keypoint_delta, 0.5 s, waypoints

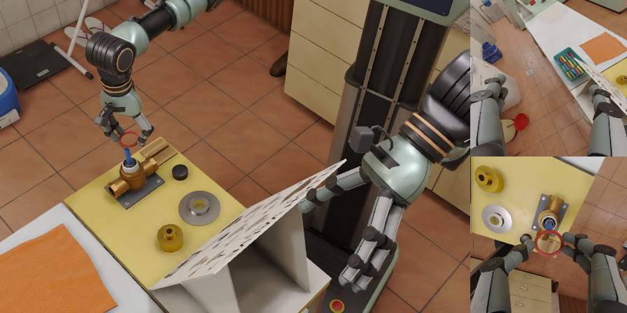R -225 874 790, 1 100 0, -92 1 38, 42, tips 0 -30 145, 12 29 146, -12 29 146. L 123 552 337, -63 66 -41, -25 34 91, 126, tips 0 75 145, 12 -74 147, -12 -74 147. Base. Camera 1036, 1 77 64, 100 -1 0

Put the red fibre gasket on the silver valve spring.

R495556486487500509511500491t500502500i500498500m500498500 L501499501 B500500500
